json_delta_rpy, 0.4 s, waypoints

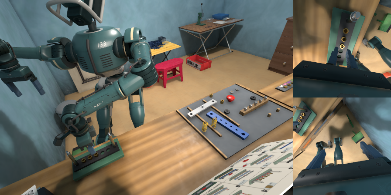R 329 -255 310, 0 0 -100, 0 -100 0, 110. L 476 21 90, 0 -1 -100, -86 -51 0, 26. Base. Camera 826 359 623, -79 -13 -60, -7 99 -13

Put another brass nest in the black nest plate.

{"right": {"position": {"x": -0.1, "y": 0.0, "z": 0.0}}, "left": {"position": {"x": -25.1, "y": 37.1, "z": 79.3}, "rotation": {"roll": 0.0, "pitch": 0.1, "yaw": 0.0}, "grip": 0.26}, "base": {"forward": -0.1, "left": 0.2, "turn_left": 0.0}}
